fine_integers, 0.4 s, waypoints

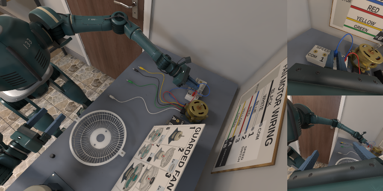R 364 -92 186, -10 99 -7, 90 12 41, 110. L 763 404 69, 90 11 -41, 13 -99 2, 10. Base. Camera 738 -115 687, -24 46 -86, 85 52 4
36397,-9195,18602,-9200,-16073,-14025,11000,76338,40395,6914,-25922,-1916,-16724,1034,0,0,0

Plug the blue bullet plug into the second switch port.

36377,-9214,18622,-9198,-16073,-14027,11000,76401,40349,6040,-25920,-1901,-16726,24,-6,0,-1
